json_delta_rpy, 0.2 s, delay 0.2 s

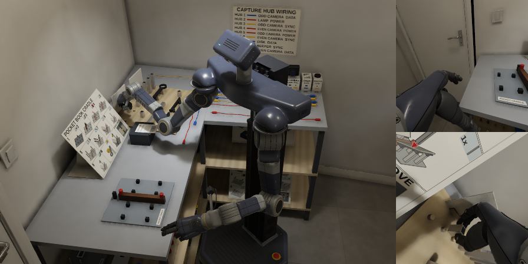R 236 -797 74, -38 -27 -88, 57 -82 1, 15, tips 15 32 124, 24 63 125, 6 62 125, -10 41 58, -22 41 53. L 502 174 117, 15 -57 -80, -95 15 -28, 96, tips 15 12 123, 23 -106 124, 6 -106 125, -10 -40 66, -21 -39 60. Base. Camera 925 1011 1260, -44 -67 -60, -82 57 -5

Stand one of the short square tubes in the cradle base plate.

{"right": {"position": {"x": 4.4, "y": 8.9, "z": 32.3}, "rotation": {"roll": -0.3, "pitch": -0.3, "yaw": 0.3}, "grip": 0.00, "ring": {"ring_x": 0.1, "ring_y": 0.7, "ring_z": -1.2}, "little": {"little_x": -0.3, "little_y": 0.8, "little_z": -1.7}}}
